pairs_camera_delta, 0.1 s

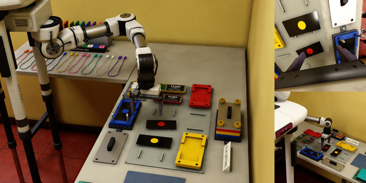R 39 80 1518, 3 86 51, -97 -10 23, 104. Base. Camera 929, -4 -86 -51

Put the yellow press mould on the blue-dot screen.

position x=+40 y=+19 z=-36 rotation rx=-0.5 ry=+0.7 rz=-0.2 | base forward=+0 left=+0 turn_left=+0.0
